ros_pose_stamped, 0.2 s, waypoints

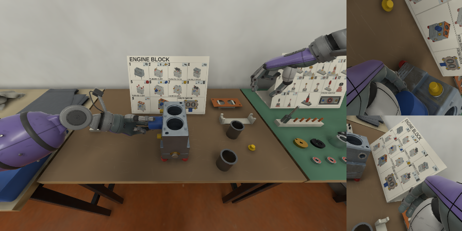R 531 -317 1043, 0 0 -100, 71 71 0, 38, tips 15 20 124, 24 73 125, 6 74 125, -10 40 66. L 470 78 939, 3 -100 -1, -38 -2 92, 41, tips 19 -19 124, 24 -75 125, 6 -75 125, -10 -43 55. Base. Head 0 45. Camera 182 0 1266, 71 0 -71, 0 -100 0
right_pose: {position: {x: 0.5308, y: -0.3175, z: 1.0426}, orientation: {x: -0.383, y: -0.924, z: 0.002, w: 0.001}}
right_gripper: {position: 0.0382}
right_thumb: {thumb_x: 0.0151, thumb_y: 0.0201, thumb_z: 0.1239}
right_index: {index_x: 0.0238, index_y: 0.0730, index_z: 0.1255}
right_middle: {middle_x: 0.0064, middle_y: 0.0736, middle_z: 0.1252}
right_ring: {ring_x: -0.0099, ring_y: 0.0400, ring_z: 0.0661}
left_pose: {position: {x: 0.4700, y: 0.0779, z: 0.9390}, orientation: {x: 0.699, y: -0.129, z: 0.146, w: 0.688}}
left_gripper: {position: 0.0412}
left_thumb: {thumb_x: 0.0187, thumb_y: -0.0185, thumb_z: 0.1244}
left_index: {index_x: 0.0237, index_y: -0.0749, index_z: 0.1254}
left_middle: {middle_x: 0.0062, middle_y: -0.0745, middle_z: 0.1254}
left_ring: {ring_x: -0.0100, ring_y: -0.0434, ring_z: 0.0555}
base: {forward: 0.0000, left: 0.0000, turn_left: 0.000}
head: {pan: 0.000, tilt: 0.785}

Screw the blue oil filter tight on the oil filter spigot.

right_pose: {position: {x: 0.5304, y: -0.3171, z: 1.0428}, orientation: {x: -0.383, y: -0.924, z: 0.002, w: 0.001}}
right_gripper: {position: 0.0387}
right_thumb: {thumb_x: 0.0151, thumb_y: 0.0204, thumb_z: 0.1243}
right_index: {index_x: 0.0236, index_y: 0.0723, index_z: 0.1252}
right_middle: {middle_x: 0.0064, middle_y: 0.0734, middle_z: 0.1251}
right_ring: {ring_x: -0.0099, ring_y: 0.0402, ring_z: 0.0656}
left_pose: {position: {x: 0.4700, y: 0.0779, z: 0.9391}, orientation: {x: 0.686, y: -0.180, z: 0.197, w: 0.677}}
left_gripper: {position: 0.0257}
left_thumb: {thumb_x: 0.0097, thumb_y: -0.0377, thumb_z: 0.1194}
left_index: {index_x: 0.0232, index_y: -0.0643, index_z: 0.1235}
left_middle: {middle_x: 0.0068, middle_y: -0.0649, middle_z: 0.1225}
left_ring: {ring_x: -0.0099, ring_y: -0.0435, ring_z: 0.0555}
base: {forward: 0.0002, left: 0.0002, turn_left: 0.000}
head: {pan: 0.000, tilt: 0.783}
